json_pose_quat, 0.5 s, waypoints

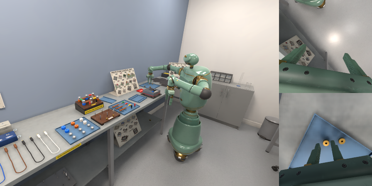R 479 -550 40, 0 0 -100, -99 -10 -1, 30. L 433 331 123, 1 0 -100, -1 100 0, 110. Base. Camera 817 1422 627, -9 -93 -37, -100 7 7
{"right": {"position": [0.479, -0.550, 0.040], "rotation": [0.003, -0.742, 0.670, 0.000], "gripper": 0.030}, "left": {"position": [0.433, 0.331, 0.123], "rotation": [0.003, -0.003, 1.000, -0.001], "gripper": 0.110}, "base": [0.000, 0.000, 0.000]}

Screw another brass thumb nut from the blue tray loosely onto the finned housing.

{"right": {"position": [0.477, -0.548, 0.023], "rotation": [0.004, -0.742, 0.671, -0.001]}}
